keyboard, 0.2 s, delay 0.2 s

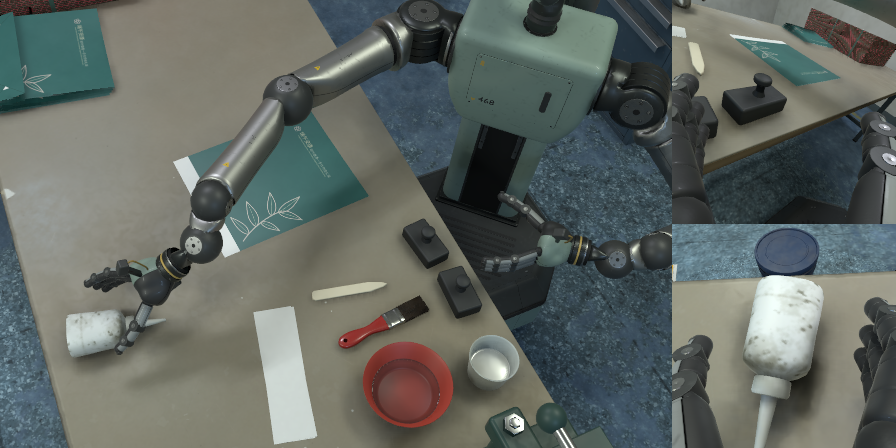R -361 1352 678, -75 57 -34, -43 -2 90, 124, tips 0 -71 146, 23 71 147, 0 71 147, -23 70 147. L 387 1331 871, -95 7 30, 28 -26 93, 126, tips 0 76 145, 23 -74 147, 0 -74 147, -23 -74 147. Camera 1425, 4 83 55, 100 -5 0

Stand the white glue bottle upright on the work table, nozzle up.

R> a4 f10 s4 x3 thumb 0 5 1 index 0 -2 1 middle 0 -3 1 ring 0 -2 1
